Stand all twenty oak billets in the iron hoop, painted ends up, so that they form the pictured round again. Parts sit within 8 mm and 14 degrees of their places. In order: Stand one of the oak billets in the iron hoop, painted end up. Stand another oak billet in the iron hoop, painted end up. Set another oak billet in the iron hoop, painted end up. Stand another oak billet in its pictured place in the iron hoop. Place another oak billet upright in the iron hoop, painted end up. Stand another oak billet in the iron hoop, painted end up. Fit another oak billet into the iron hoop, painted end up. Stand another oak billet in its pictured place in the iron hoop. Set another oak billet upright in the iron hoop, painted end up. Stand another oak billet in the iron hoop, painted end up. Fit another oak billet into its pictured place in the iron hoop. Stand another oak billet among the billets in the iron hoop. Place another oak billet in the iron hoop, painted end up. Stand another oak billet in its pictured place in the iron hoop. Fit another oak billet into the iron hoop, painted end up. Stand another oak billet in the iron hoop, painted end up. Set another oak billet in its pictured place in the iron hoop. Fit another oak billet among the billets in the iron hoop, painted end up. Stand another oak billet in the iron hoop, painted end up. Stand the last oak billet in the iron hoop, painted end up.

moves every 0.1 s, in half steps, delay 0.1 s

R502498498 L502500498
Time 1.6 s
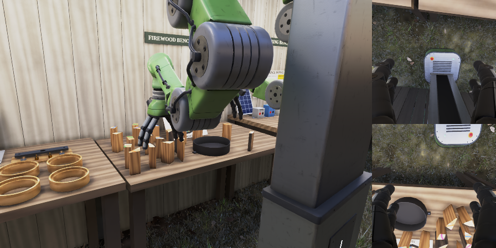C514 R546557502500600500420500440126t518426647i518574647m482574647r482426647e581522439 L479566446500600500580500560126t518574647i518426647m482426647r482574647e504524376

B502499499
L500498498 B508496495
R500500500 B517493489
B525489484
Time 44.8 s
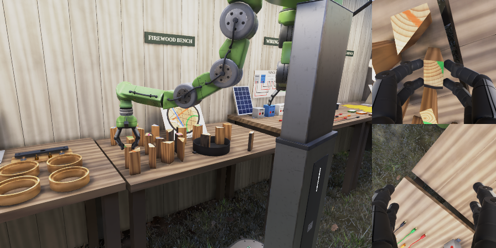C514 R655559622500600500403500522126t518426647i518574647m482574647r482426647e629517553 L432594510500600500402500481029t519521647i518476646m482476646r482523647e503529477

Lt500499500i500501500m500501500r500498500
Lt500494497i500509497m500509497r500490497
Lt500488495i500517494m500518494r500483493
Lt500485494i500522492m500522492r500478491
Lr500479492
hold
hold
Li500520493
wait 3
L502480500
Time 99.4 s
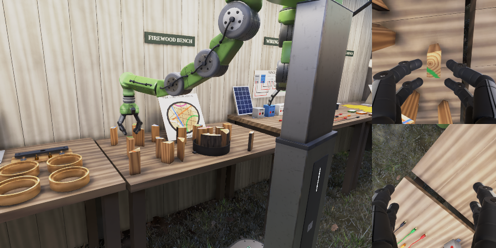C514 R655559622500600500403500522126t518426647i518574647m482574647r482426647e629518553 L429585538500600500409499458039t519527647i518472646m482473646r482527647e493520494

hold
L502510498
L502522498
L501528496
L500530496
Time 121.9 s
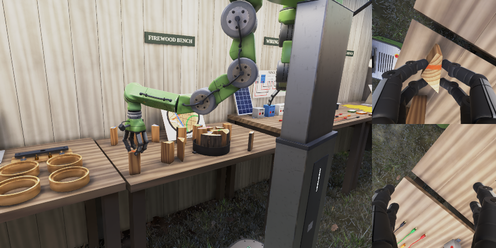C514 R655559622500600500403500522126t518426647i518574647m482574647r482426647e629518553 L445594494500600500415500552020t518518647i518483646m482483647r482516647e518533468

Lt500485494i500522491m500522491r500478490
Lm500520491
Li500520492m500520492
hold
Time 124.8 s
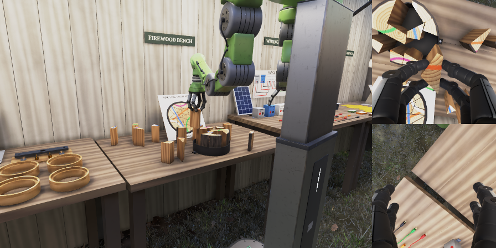C514 R655559622500600500403500522126t518426647i518574647m482574647r482426647e629518553 L521560574499600499433499426017t518517646i518484646m482485646r482515646e536519502

L550508530502474498500
L524512515502486498500
L506508503
hold
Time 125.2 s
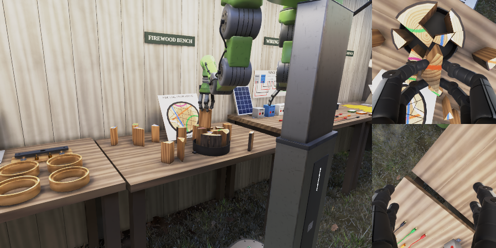C514 R655559622500600500403500522126t518426647i518574647m482574647r482426647e629517553 L530562580500600499446499416017t518517646i518484646m482485646r482515646e538520506

hold
L500496496502500500500
Lt500485494i499519492m499519492r499479491
L500498498
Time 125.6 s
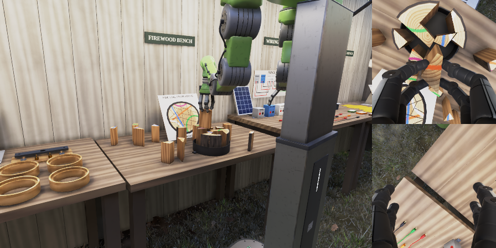C514 R655559622500600500403500522126t518426647i518574647m482574647r482426647e629517553 L530562580500600500446500416017t518517646i518484646m482485646r482515646e538521506

hold
L494498497500492498500
L487500494498486498500
L491502495
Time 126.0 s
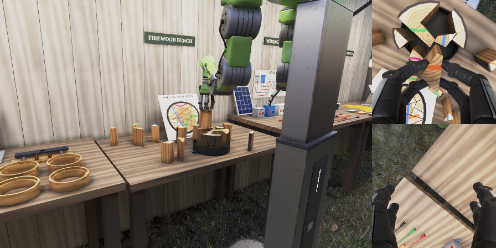C514 R655559622500600500403500522126t518426647i518574647m482574647r482426647e629517553 L529562580501600500450500414017t518517646i518484646m482484646r482515646e538521506

L498506496
L500512496
L500518496
L502526498
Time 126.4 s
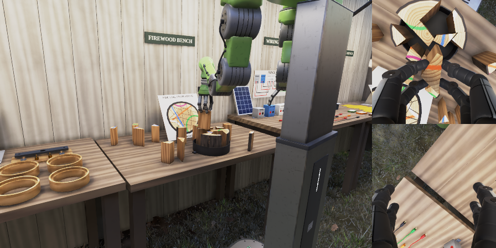C514 R655559622500600500403500522126t518426647i518574647m482574647r482426647e629517553 L528565579501600499451499413017t518517646i518484646m482484646r482515646e538522506

L500532498
L500542496
L500548496502498500500
L500550496
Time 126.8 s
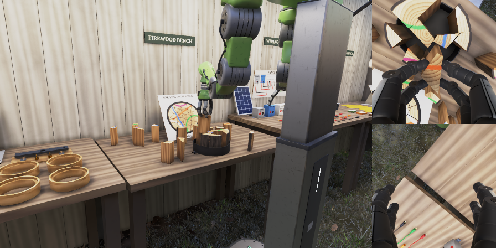C514 R655559622500600500403500522126t518426647i518574647m482574647r482426647e629517553 L529573580501600499452499412017t518517646i518484646m482484646r482515646e538527505

L500546498
L504538498
L506530499
L508526501
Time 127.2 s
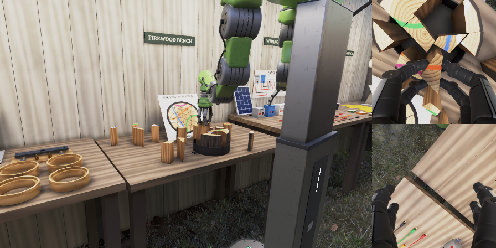C514 R655559622500600500403500522126t518426647i518574647m482574647r482426647e629517553 L529583580501600499452500412017t518517646i518484646m482484646r482515646e538530504

L510524501
L508516499500498500500i499520491m499519492r499480491
L504508498t500489495i499515494m499514495r499485494
Lt500496498i500505498m500505498r500495498
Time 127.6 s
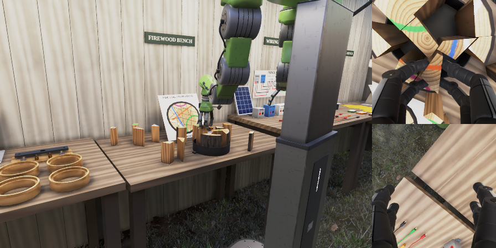C514 R655559622500600500403500522126t518426647i518574647m482574647r482426647e629517553 L531588580501600499453499412017t518517646i518484646m482484646r482515646e539530504

Lt500501500i500499500m500499500r500501500
Lt500501500i500499500m500499500r500501500
Lt500502500i500499500m500499500r500502500
Lt500502500i500498500m500498500r500502500
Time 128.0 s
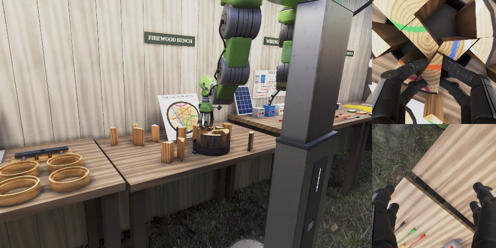C514 R655559622500600500403500522126t518426647i518574647m482574647r482426647e629517553 L531588580501600499453500412021t518519646i518482646m482482646r482517647e539531504

Lt500504500i500496500m500495500r500505500
Li500495500r500506500
Lm500496500
hold
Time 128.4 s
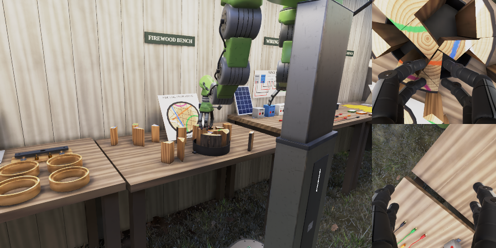C514 R655559622500600500403500522126t518426647i518574647m482574647r482426647e629517553 L531588580501600499453500412029t518523646i518478646m482478646r482523647e539531504

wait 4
L500498496
hold
hold
L500482496t500504500i500496500m500496500r500503500
L497466494500502500500t500508500i500492500m500492500r500508500
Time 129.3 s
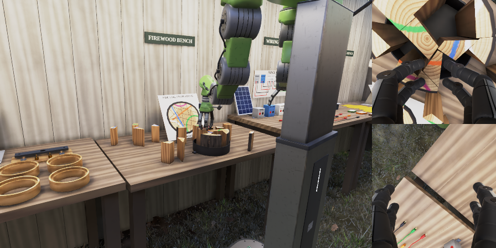C514 R655559622500600500403500522126t518426647i518574647m482574647r482426647e629517553 L531587580501600499453500412032t518524646i518476646m482476646r482524647e539530504

L488462485500510500500r500507500
L478466472500518500500
L464480454500530500500
L450492438500542500500
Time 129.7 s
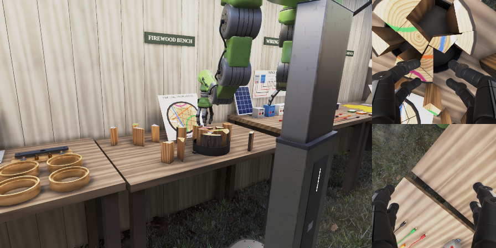C514 R655559622500600500403500522126t518426647i518574647m482574647r482426647e629517553 L526580575501600500441500419046t518531646i518469646m482469646r482531647e537530499

L441498429500548500500
L436500425500550500500
L436500425500550502500
L438500425498548502500
